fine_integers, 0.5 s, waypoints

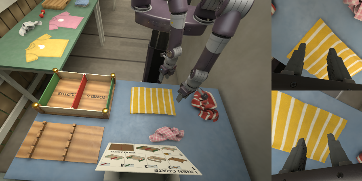R 317 60 988, 0 0 -100, -70 71 0, 44. L 443 188 989, 0 0 -100, 71 -71 0, 44. Base. Camera 904 -31 1644, -55 -9 -83, -25 97 6
31703,5969,98826,-11958,29049,-27,4356,44270,18760,98941,-29008,-11966,60,4416,0,0,0

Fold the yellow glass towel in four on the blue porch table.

31657,6039,98835,-11957,29050,-40,4356,44219,18835,98947,-29016,-11970,62,4416,-226,6903,-2871
